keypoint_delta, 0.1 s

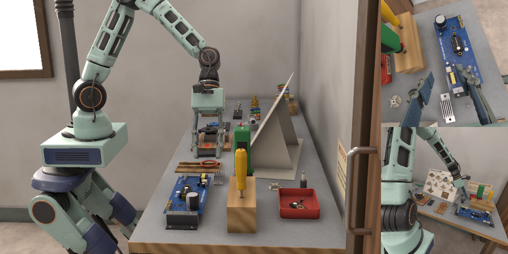R 27 429 1232, -8 87 -49, -99 -1 14, 51. Base. Camera 556, -1 28 96, 100 5 0

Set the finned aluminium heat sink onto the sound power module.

R520521538500500500500500500 B500500500
